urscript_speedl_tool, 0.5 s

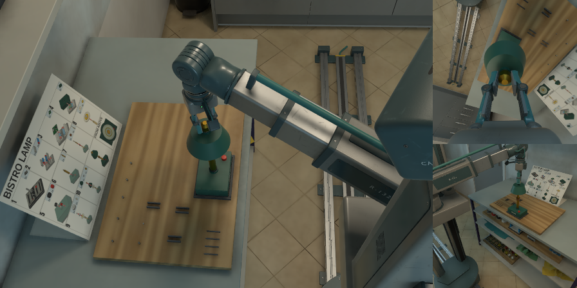R -103 905 626, 0 100 0, -92 0 -39, 25. Base. Camera 1218, -7 85 53, 100 8 0

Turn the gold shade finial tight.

speedl(in_tool([0.000, 0.000, 0.001, -0.01, 0.00, 1.82]), a=5)
rq_move(218)
set_base([0.000, 0.000, 0.000])
